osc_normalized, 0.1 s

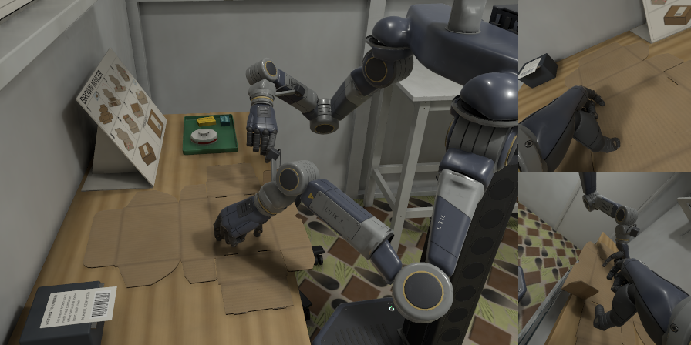R 411 -134 95, 10 23 -97, 8 97 24, 36, tips 15 12 112, 15 81 113, 6 44 74, -10 40 66, -21 39 60. L 512 63 17, 0 -30 -95, -100 0 0, 49, tips 16 -2 124, 16 -89 125, 6 -44 73, -10 -41 65, -21 -40 58. Base. Camera 595 849 678, -14 -84 -53, -99 16 0

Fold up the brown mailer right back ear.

[0.083, -0.056, 0.004, 0.052, -0.002, -0.068, 0.24, 0.000, 0.000, 0.000, 0.000, 0.000, 0.000, 0.000, 0.000, 0.000, 0.000, 0.000, 0.000, 0.000, 0.000, 0.000, 0.000, 0.000, 0.000, 0.000, 0.000, 0.000, 0.01, 0.000, 0.000, 0.000, 0.000, 0.000, 0.000, 0.000, 0.000, 0.000, 0.000, 0.000, 0.000, 0.000, 0.000, 0.000, 0.000, 0.000, 0.000]
